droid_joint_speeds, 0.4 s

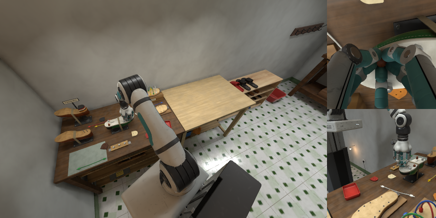R joints 8 58 80 0 42 -14, 677 -81 130, 0 0 -100, 99 11 0, 11, tips 0 -13 146, 12 -3 146, 8 11 146, -8 11 147, -12 -6 146. Torso joints 834. Base. Camera 1 133 978, 49 -45 -75, -68 -74 0

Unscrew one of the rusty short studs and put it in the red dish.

[0.00, 0.00, -0.01, -0.01, 0.01, -1.95, 1.00, 0.000, 0.000, 0.000, 0.000, 0.000, 0.000, 0.000, 0.000, 0.000, 0.000, 0.000, 0.000, 0.000, 0.000, 0.000, 0.000, 0.000, 0.000, 0.000]
